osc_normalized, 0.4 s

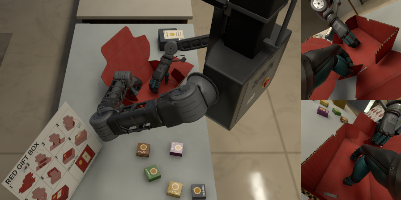R 439 -127 17, -6 2 -100, -2 100 2, 73, tips 14 3 124, 21 91 125, 6 92 125, -12 91 122. L 490 37 66, 16 9 -98, -8 99 7, 0, tips 10 -32 125, 20 -44 115, 5 -45 111, -11 -43 108. Base. Camera -321 872 1416, 41 -49 -77, -76 -65 1

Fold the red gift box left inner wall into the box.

[0.000, 0.000, 0.000, 0.000, 0.000, 0.000, -0.21, 0.000, 0.000, 0.000, 0.000, 0.000, 0.000, -0.006, -0.001, -0.002, 0.000, 0.000, 0.000, -0.052, -0.005, -0.095, 0.007, -0.034, -0.011, 1.00, 0.015, 0.005, 0.002, 0.000, 0.000, 0.000, 0.000, 0.000, 0.000, 0.004, 0.001, -0.003, 0.000, 0.000, 0.000]
